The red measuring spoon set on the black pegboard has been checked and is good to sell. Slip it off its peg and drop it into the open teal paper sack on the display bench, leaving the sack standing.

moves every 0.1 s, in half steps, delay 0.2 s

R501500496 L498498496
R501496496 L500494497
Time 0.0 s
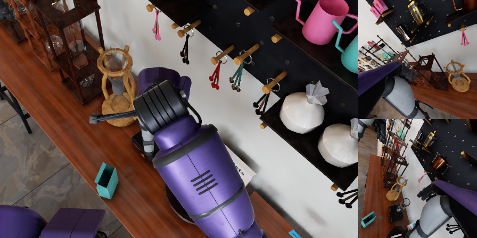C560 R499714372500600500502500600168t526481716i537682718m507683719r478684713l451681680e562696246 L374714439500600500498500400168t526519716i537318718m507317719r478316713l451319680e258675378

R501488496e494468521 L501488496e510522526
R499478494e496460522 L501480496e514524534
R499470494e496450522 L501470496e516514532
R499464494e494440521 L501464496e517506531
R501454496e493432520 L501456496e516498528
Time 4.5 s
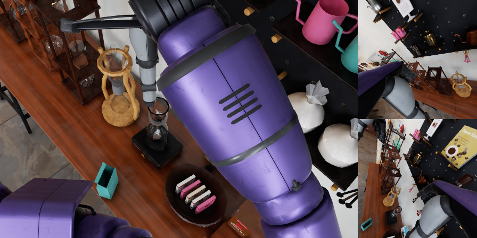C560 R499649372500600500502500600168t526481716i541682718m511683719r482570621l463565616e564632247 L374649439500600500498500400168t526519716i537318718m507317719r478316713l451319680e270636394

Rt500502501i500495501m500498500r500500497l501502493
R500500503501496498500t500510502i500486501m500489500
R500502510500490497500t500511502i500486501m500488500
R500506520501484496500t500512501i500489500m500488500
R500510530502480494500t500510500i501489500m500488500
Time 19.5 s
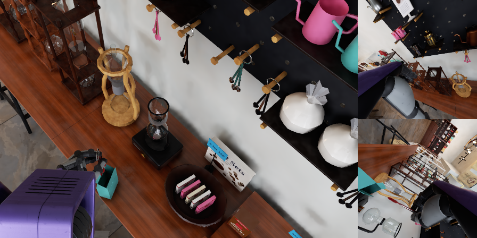C560 R447822381569506572428494569002t526567718i542595719m511596719r483575598l461573589e452778191 L374649439500600500498500400168t526519716i537318718m507317719r478316713l451319680e270636394

hold
R501500498
hold
hold
R502514494500498500500
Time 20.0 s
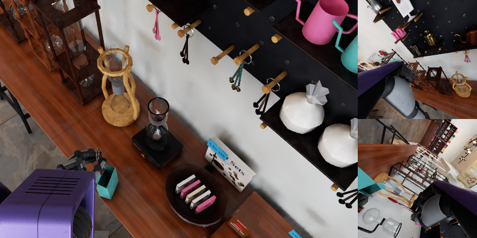C560 R447822381569506572428494569002t526567718i542595719m511596719r483575598l461573589e451778191 L374649439500600500498500400168t526519716i537318718m507317719r478316713l451319680e270636394

R505532494
R506548492500496500500e533532536
R508558493e542534540
R506562495500498500500e524534541
R500562497500498500500e505532542
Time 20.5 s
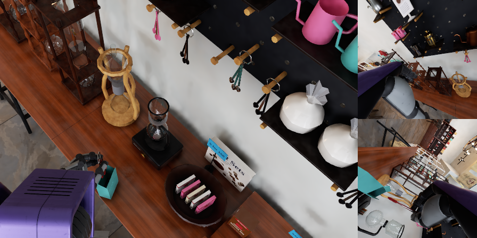C560 R448832380567506574427494568002t526567718i542595719m511596719r483575598l461573589e462781195 L374649439500600500498500400168t526519716i537318718m507317719r478316713l451319680e270637394

R496562499e494532541
R498560499
R500560500
R500556497
R498544499
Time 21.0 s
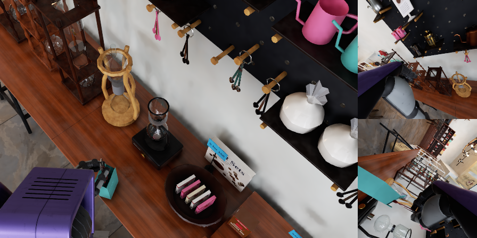C560 R448849380567505574426493567002t526567718i542595719m511596719r483575598l461573589e467787203 L374649439500600500498500400168t526519716i537318718m507317719r478316713l451319680e270636394

R500532497
R501516498
hold
hold
R500500497t502510497i498494498
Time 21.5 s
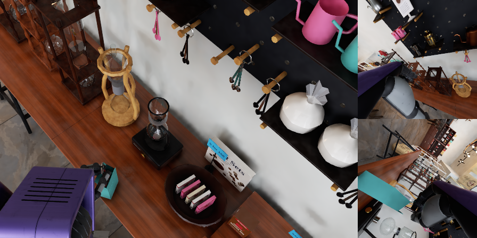C560 R448857380567505574426494567002t526567718i542595719m511596719r483575598l461573589e468789206 L374649439500600500498500400168t526519716i537318718m507317719r478316713l451319680e270636394

Rt502511497i498493498
Rt502508498i499495499m499495498
Rt501504499i500497499m500498499
Rt500501500i500500499m501500500
Rt500499500i500501500m500502500
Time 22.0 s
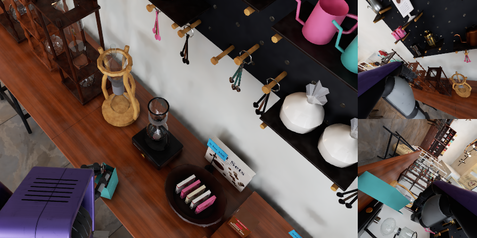C560 R448857380567506574426494567003t526566718i542595720m511596719r483575598l461573589e467789206 L374649439500600500498500400168t526519716i537318718m507317719r478316713l451319680e270636394

Rt500498500i500503500m500503500
Rt500496500i500504500m499504500
Rt500492500i500508500m500508500r500499503l500499503
Rt500492499i500509500m500510500r500494506l502495505
Rt500495499m500507500r500497510l501498507
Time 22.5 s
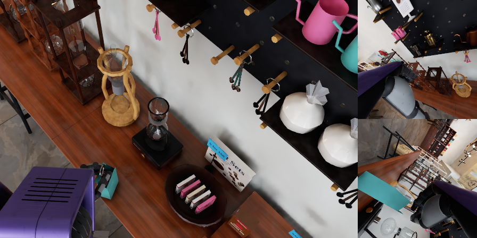C560 R448857380567506574426494567016t526560718i542602719m511603719r483574599l461572590e467789206 L374649439500600500498500400168t526519716i537318718m507317719r478316713l451319680e270636394

Rm500502500r500499506l502496507
Rr500500505l501499509
R500492497t500492500i500508500m500507500r500500504
R500478497l500501505
R500462497r500500504e490502500
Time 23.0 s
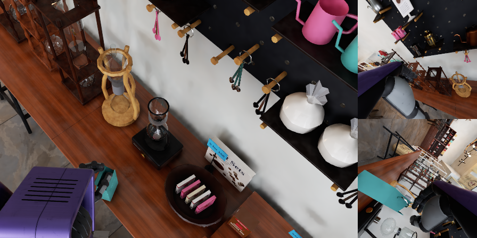C560 R448856380567506574426494567032t526553717i542611719m511611719r483571610l463568602e467789205 L374649439500600500498500400168t526519716i537318718m507317719r478316713l451319680e270636394

R501450496r500500504
R510440490t500494500i500506500m500506500l501500501
R526430480r500500503
R537430468i500504500
R548440461e528472474
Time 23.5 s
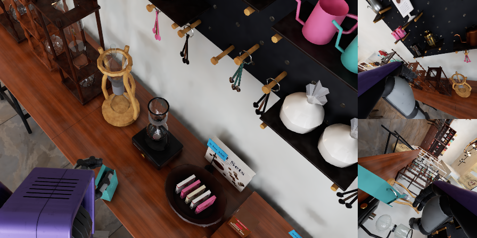C560 R451840378567508574426495567049t526544717i542620719m511620719r483571615l463569604e466782197 L373649439500600500498500400168t526519716i537318718m507317719r478316713l451319680e270636394

R549454462
R544464469e538486494
R534474476e535496504
R525482481e524504511
R515490487e505512514
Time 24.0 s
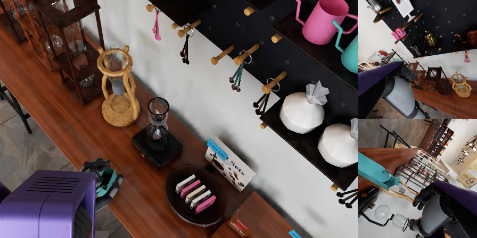C560 R462829370566508575425494566050t526544717i542620719m511620719r483571616l463569604e479771187 L374649439500600500498500400168t526519716i537318718m507317719r478316713l451319680e270636394

R506496492
hold
hold
hold
hold
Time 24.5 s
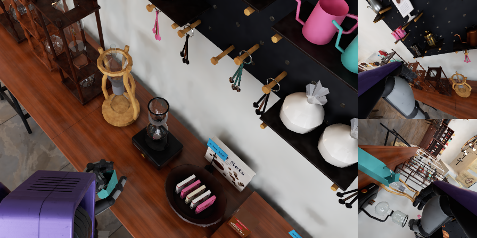C560 R464828369567506574426494567050t526544717i542620719m511620719r483571616l463569604e482770187 L374649439500600500498500400168t526519716i537318718m507317719r478316713l451319680e270636394

hold
hold
hold
hold
hold
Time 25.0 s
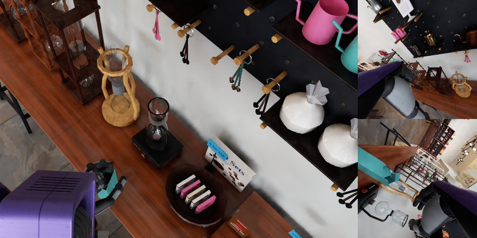C560 R464828369567506574426494567050t526544717i542620719m511620719r483571616l463569604e482770187 L374649439500600500498500400168t526519716i537318718m507317719r478316713l451319680e270636394

hold
hold
hold
hold
hold
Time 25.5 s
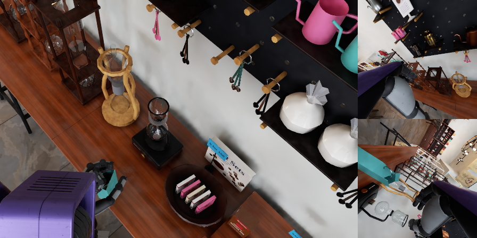C560 R464828369567506574426494567050t526544717i542620719m511620719r483571616l463569604e482770187 L374649439500600500498500400168t526519716i537318718m507317719r478316713l451319680e270636394

hold
hold
hold
hold
hold
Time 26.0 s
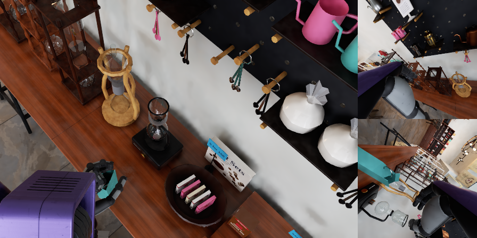C560 R464828369567506574426494567050t526544717i542620719m511620719r483571616l463569604e482770187 L374649439500600500498500400168t526519716i537318718m507317719r478316713l451319680e270636394

done
